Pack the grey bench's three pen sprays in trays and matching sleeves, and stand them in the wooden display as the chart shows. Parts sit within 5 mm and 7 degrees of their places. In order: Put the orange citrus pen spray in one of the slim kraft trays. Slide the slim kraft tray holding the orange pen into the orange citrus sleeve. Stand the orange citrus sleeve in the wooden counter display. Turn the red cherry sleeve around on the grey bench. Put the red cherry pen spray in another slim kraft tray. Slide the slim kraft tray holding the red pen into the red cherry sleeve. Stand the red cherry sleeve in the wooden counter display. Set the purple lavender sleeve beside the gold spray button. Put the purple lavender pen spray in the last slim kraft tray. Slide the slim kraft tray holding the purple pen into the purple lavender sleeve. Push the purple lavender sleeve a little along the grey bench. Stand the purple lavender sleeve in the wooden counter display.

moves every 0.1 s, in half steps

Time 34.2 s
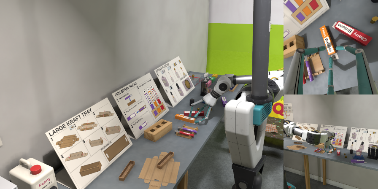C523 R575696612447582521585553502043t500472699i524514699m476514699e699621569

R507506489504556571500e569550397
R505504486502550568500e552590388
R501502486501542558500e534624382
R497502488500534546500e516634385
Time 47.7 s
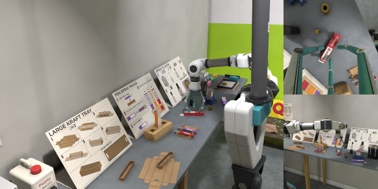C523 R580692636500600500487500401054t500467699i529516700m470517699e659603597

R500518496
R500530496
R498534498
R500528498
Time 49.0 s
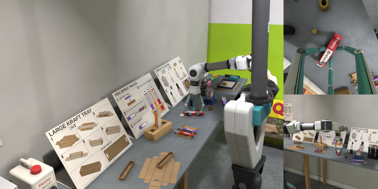C523 R580699636500600500487500401042t500473699i524514700m476514700e658604597

Rt500503499i495497499m505497499
Rt500506499
hold
Rt500505499i498497499
R500482498500498500500m501497499
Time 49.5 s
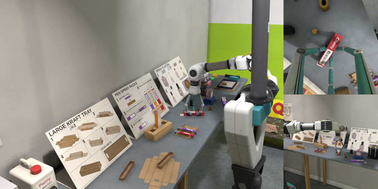C523 R580699636500600500487500401035t500475699i519512699m480513699e658604597

R500456498500494500500
R500442498500474500500
R500444500500442500500
R502462502500416500500
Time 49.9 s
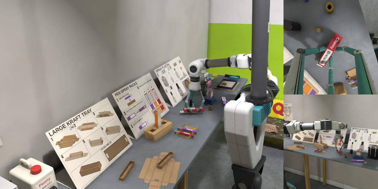C523 R580693636500600500497500400035t500475699i519512699m480512699e659603597

R502478504500404500500t500504500i499496500e496496502
R502490504500400500500e498496500
R502494504500398500500
R502498504500398500500t500504499i497498499m502498500
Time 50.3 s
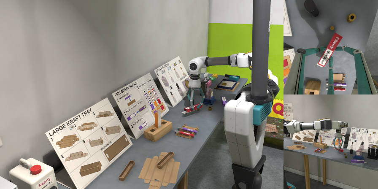C523 R580689637500600500559500419035t500474700i520512699m480512699e659602597

R502498504500398500500
R502496504502398500500
R502494504502398500500
R502496504502398500500e494500503
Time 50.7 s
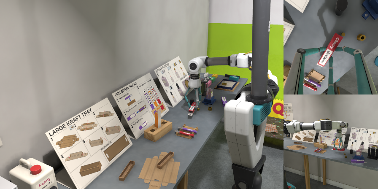C523 R580689638500600500592500461035t500475699i519512699m480512699e659603597

R502498504500398500500
R502498504500398500500
R502502504500398500500
R502512504500404500500i499496499m503497499
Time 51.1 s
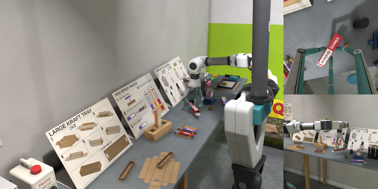C523 R580689640500600500595500530035t500475699i519512699m480512699e658603597

R502526504500414500500e496506502
R502538502500434500500
R502546500500462500500
R500540498
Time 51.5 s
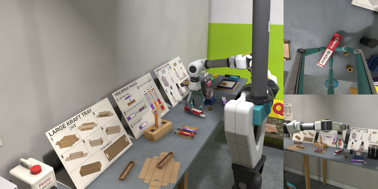C523 R581696641500600500574500567035t500474699i520512699m480512699e657605598

R500524496
hold
hold
hold
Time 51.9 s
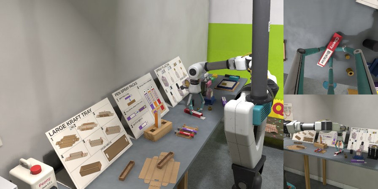C523 R581699641500600500573500568035t500474699i520512699m480512699e657605598

R500496498t500502500i499499500m501499500
Rt500501500i500500501m500500501
R500494498t500499500i501500500m499500500
R500490496t500498500i502501500m498501500
R500470496t500497499i502501499m498501499
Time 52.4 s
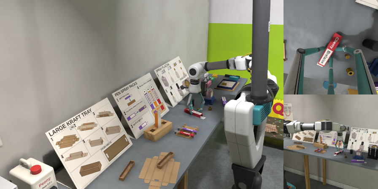C523 R581699641500600500573500568037t500473700i520512700m480513699e657605598

R499448492500506500500t500497500i503501500m497501500
R490436471500532500500t500496500i506503500m495502500
R478436446500560500500m495502500
R472454427500582500500e504486498
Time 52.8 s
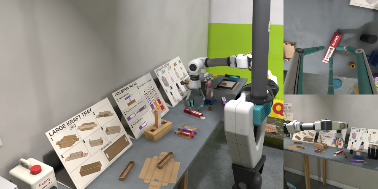C523 R579690637500600500584500555048t500469700i526515699m475515699e658604597

R469470419500594500500m498501500e500484500
R469484417500600500500
R467486415500600500500
R465486415500600500500
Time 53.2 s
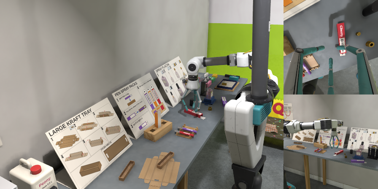C523 R574686623500600501600500500050t500468700i527516699m473516699e658601597

R467486415498600500500
R467492415498600500500
R469496417498602500500e477492508
R467502417500602500500e473490508
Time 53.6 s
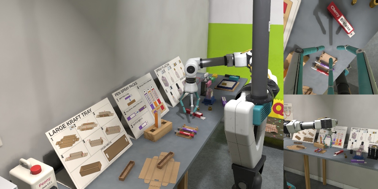C523 R568685608500600500582500442050t500468700i527516699m473516699e655600598

R467508415500600500500e469490509
R467516415500600500500e465494509
R467518417498600500500e463494511
R467520417498600500500e459492509
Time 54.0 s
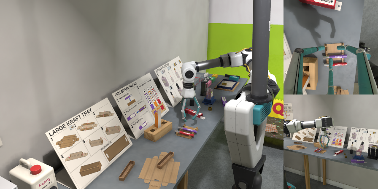C523 R562687594501600500534500406050t500468700i527516699m473516699e648598599

R467518417500600502500e455492508
R467518415500600500500e449494508
R471518419500598500500e447494508
R474516432498582500500
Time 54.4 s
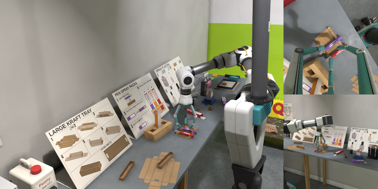C523 R557690581500600500481501402050t500468700i527516699m473516699e639596601

R480512446500564502500
R489504467500538502500
R495500484
R499498494498506500500
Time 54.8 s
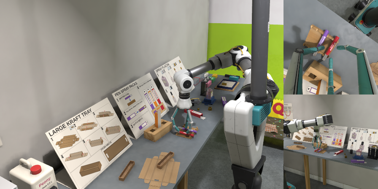C523 R553692573500600501448500415050t500468700i527516699m473516699e634595601

hold
hold
R500512498t500503500i498499500m502499500
R500526498t500509500i493496500m506496500
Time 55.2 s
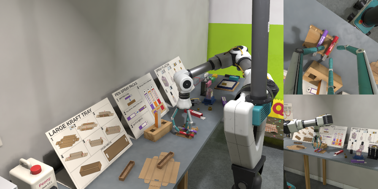C523 R553693573500600499447500415050t500469700i527516699m473516699e633596601

R502532498t500512500i490494500m510494500
R500528498t500512500i490494500m510494500
R500516498t500505500i491495500m509495500
R500508498t500505500i496498500m504498500
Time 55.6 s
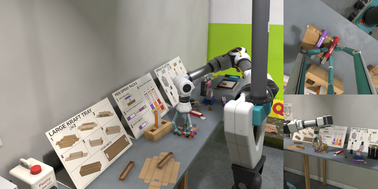C523 R553698573500600499447500415023t500482700i515509699m484509699e632598602

Rt500501500i500499500m499500500
Rt500505498i497497498m503498498
Ri496497498m504497498
Rt500505499i495497499
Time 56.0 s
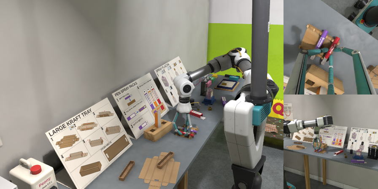C523 R553699573500600500447500415019t500484699i513508699m486509698e632598602

Ri496497499
Ri497497499
Rm502497500
R498492496
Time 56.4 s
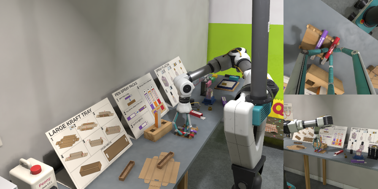C523 R553699573500600499447500415018t500484700i512508699m487508698e632598602

R493472489500496500500
R482450478500488500500
R452446450502468500500e442466495
R420456419502448500500i499497499
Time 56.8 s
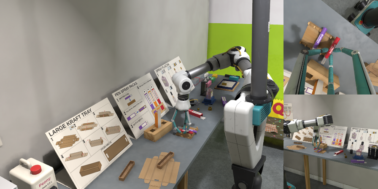C523 R550693570500600500454500411018t500484700i512508699m487508699e629595601

R396470395500432500500
R389480386500426500500
R389480384500426500500e350488465
R389480384500426502500e357488456
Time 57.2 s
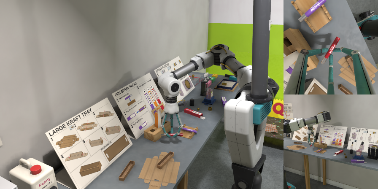C523 R534689554501600500489500401018t500484700i512508698m487508699e602591597

R389484384500426502500
R387490384498424502500
R389500384500424500500
R389508384500424502500i499496500
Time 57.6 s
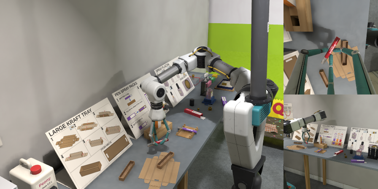C523 R512687531501600500540500408018t500484700i512508698m487508699e576591586

R389512384500426502500
R389514384500426502500
R391514387498426502500
R397514391500430502500e408532398
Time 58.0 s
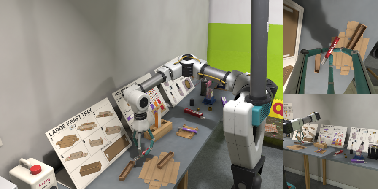C523 R494689514501600500573499431018t500484700i513508699m487508699e555597569

R415512411500442502500e429522410
R437508433500456504500e448520429
R463504461500474504500
hold
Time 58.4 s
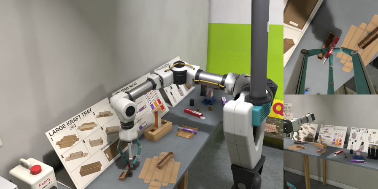C523 R479691498501600500592499461018t500484700i513508699m487508699e544601555

hold
hold
hold
hold
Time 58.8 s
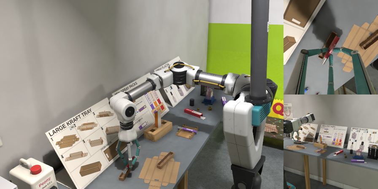C523 R479691497500600500593500462018t500484700i513508699m487508699e544601555

hold
hold
R500500500t500505498i499497499m501496499
hold
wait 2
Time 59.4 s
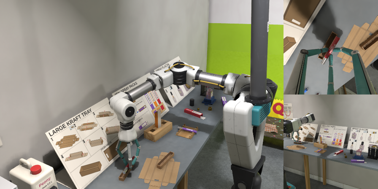C523 R478692498500600500593500462018t500484699i513508699m487508699e544601555

R490506503500502500500
R479514508498504500500
R479524508498504500500
R488526505
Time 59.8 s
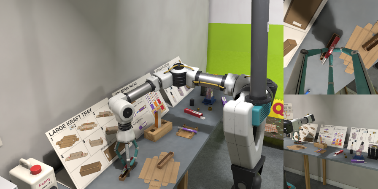C523 R476693499500600499592500461018t500484699i513508699m487508699e544603555

R496518500500502502500
hold
R500500498
hold
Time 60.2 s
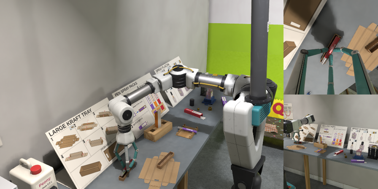C523 R475696499499600499592500460018t500484699i513508699m487508699e544605555

hold
R500500498t500502500i499498500m500498500
Rt500501500i500500501m500500501
Rt500499500i501501500m499501500
R499498494t500499500i502501500m499501500
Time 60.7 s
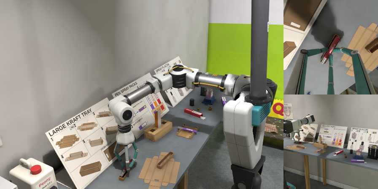C523 R475697499499600499592500460019t500483700i512508699m487508700e544605555

R494496481502498498500t500498499i503501499m498501499
R491496465t500497500i504501500m497501500
R488496457502496498500t500492500i509505500m492504500
R488496457t500488501i512507501m488506501
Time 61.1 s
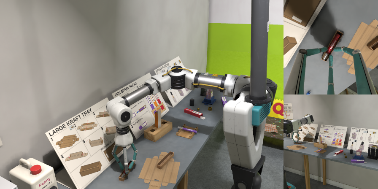C523 R474696495500600500592500461028t500478699i517510699m483510699e541605550

R490496471t500490500
Rm494503500
hold
hold
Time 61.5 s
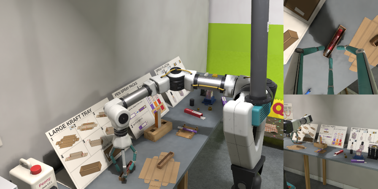C523 R473696492501600500592499462050t500468699i527516700m473516699e540605547

hold
R502510496t500503500i498498500m502499500
R502520496t500508500i493496500m507496500
R502524496t500502500i498498500m502499500
R500518498t500504499i494497499m505497499
